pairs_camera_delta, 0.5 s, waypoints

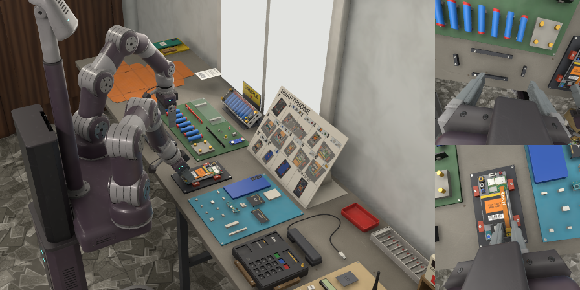R -107 118 2120, 43 58 69, 48 51 -72, 19. L -203 -109 2274, -1 82 57, 46 51 -72, 94. Base. Camera 1354, 0 -82 -58

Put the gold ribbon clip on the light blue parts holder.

R: position x=-1 y=+4 z=+3 | L: position x=+0 y=+0 z=+0 | base forward=+0 left=+0 turn_left=+0.0
